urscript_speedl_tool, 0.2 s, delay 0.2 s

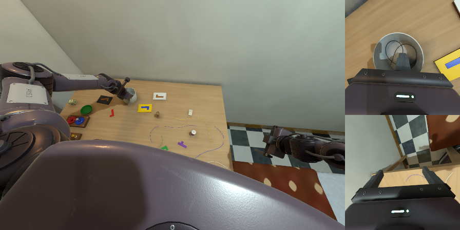R 443 558 171, 10 90 42, -35 43 -83, 110. L -325 698 547, 6 92 40, 80 20 -57, 0. Base. Camera 728, 0 87 48, 100 0 0

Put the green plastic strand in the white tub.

speedl(in_tool([0.000, 0.000, 0.000, 0.00, 0.00, 0.00]), a=5) # right
rq_move(0) # right
speedl(in_tool([0.000, -0.005, -0.008, 0.01, -0.01, -0.04]), a=5) # left
rq_move(192) # left
set_base([0.000, 0.000, 0.00])
